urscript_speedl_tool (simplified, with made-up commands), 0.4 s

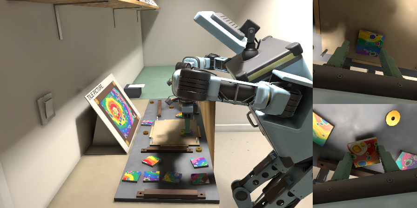R 136 502 1431, -1 100 0, -43 -1 90, 54. L 117 496 1078, -1 100 0, 8 0 100, 63. Base. Camera 558, -2 33 94, 100 5 0

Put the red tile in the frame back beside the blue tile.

right: speedl(in_tool([0.131, -0.164, -0.034, 0.02, 0.00, 0.32]), a=5)
right: rq_move(153)
left: speedl(in_tool([-0.031, -0.200, -0.024, 0.00, 0.01, -0.19]), a=5)
left: rq_move(109)
set_base([0.000, 0.000, 0.000])
